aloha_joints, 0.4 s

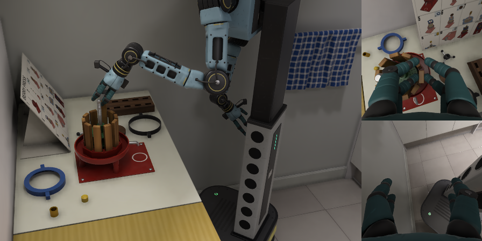R joints 16 -5 -126 23 -104 63 119, 44 -188 700, -51 -47 -72, -56 82 -13, 112, tips 19 -66 131, 19 66 131, -19 66 131, -19 -66 131. L joints -21 17 37 121 23 -77 96, 381 514 1067, 50 28 -82, 46 -89 -2, 8, tips 19 12 131, 19 -12 131, -19 -12 130, -19 11 130. Torso joints 920. Base. Camera -548 1636 1857, 40 -76 -52, -88 -48 3
[-0.362, 0.304, 0.639, 2.119, 0.398, -1.336, 1.674, 0.07, 0.019, 0.012, 0.131, 0.019, -0.012, 0.131, -0.019, -0.012, 0.130, -0.019, 0.011, 0.130, 0.282, -0.095, -2.192, 0.396, -1.808, 1.098, 2.074, 1.00, 0.019, -0.066, 0.131, 0.019, 0.066, 0.131, -0.019, 0.066, 0.131, -0.019, -0.066, 0.131, 0.920, 0.000, 0.000, 0.000]

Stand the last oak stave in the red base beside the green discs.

[-0.362, 0.302, 0.622, 2.098, 0.383, -1.315, 1.665, 0.08, 0.019, 0.012, 0.131, 0.019, -0.012, 0.131, -0.019, 0.003, 0.123, -0.019, -0.005, 0.123, 0.282, -0.096, -2.192, 0.396, -1.808, 1.098, 2.074, 1.00, 0.019, -0.066, 0.131, 0.019, 0.066, 0.131, -0.019, 0.066, 0.131, -0.019, -0.066, 0.131, 0.920, 0.000, 0.000, 0.000]
